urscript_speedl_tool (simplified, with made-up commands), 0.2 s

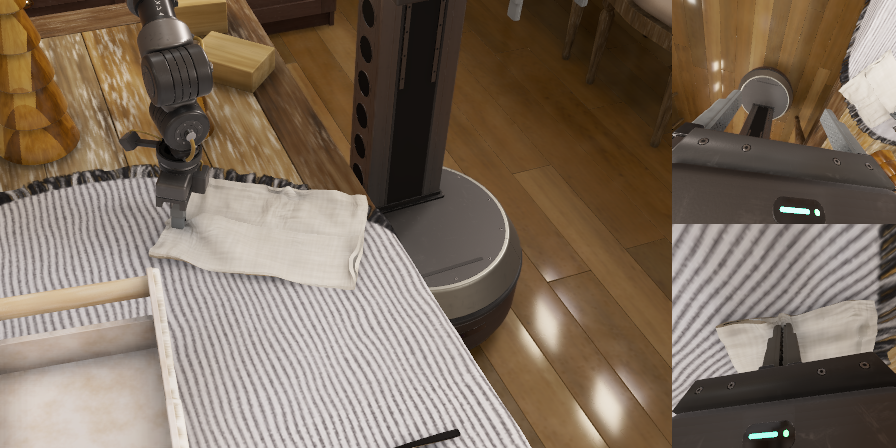R -223 1020 1100, -9 100 2, 11 -1 99, 2. L 345 686 1238, 0 100 0, -92 0 -40, 110. Camera 1037, 2 68 73, 100 -3 0

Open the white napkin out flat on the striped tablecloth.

right: speedl(in_tool([0.015, -0.039, -0.097, 0.00, 0.00, 0.00]), a=5)
right: rq_move(255)
left: speedl(in_tool([0.000, 0.000, 0.000, 0.00, 0.00, 0.00]), a=5)
left: rq_move(0)
